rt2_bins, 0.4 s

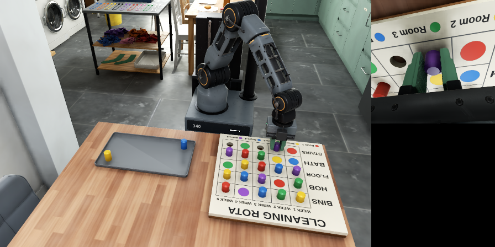R 360 279 977, 0 0 -100, -3 100 0, 23. Base. Camera 1215 131 1665, -79 -18 -59, -21 98 -1

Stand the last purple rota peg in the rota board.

0 128 128 127 128 128 128 153 128 128 128
